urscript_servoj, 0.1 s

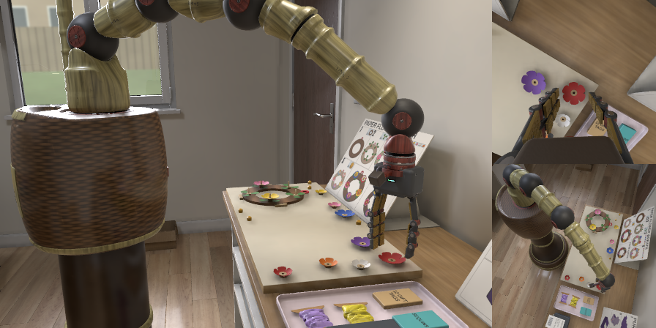R joints 44 68 19 44 0 49 -63, 587 -538 65, 0 1 -100, 32 -95 -1, 64. Torso joints 406. Base. Camera -34 -1180 445, 38 90 -22, 92 -39 -2
servoj([0.7713, 1.1818, 0.3395, 0.7752, 0.0086, 0.8475, -1.0995])
rq_move(131)
set_torso([0.406])
set_base([0.000, 0.000, 0.0000])

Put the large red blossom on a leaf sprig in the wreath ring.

servoj([0.7703, 1.1818, 0.3436, 0.7762, 0.0050, 0.8327, -1.0963])
set_base([0.000, 0.000, -0.0003])
